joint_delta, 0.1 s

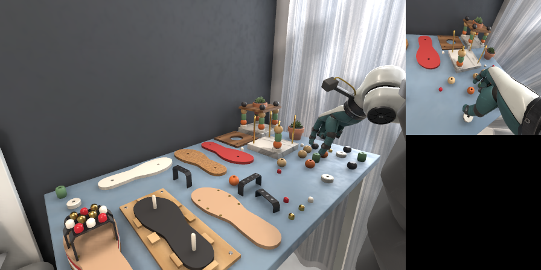R joints -28 23 121 -8 -61 75, 328 -348 96, 24 20 -95, 64 -77 0, 41, tips 15 8 124, 15 85 126, 6 43 74, -10 40 66, -21 39 59. Torso joints 439. Base. Camera 133 293 346, 69 -64 -33, -69 -72 -4

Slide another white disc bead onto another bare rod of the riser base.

R439472499457556517501t500500500i500501500m500500500r500500501l500500500 B500500500
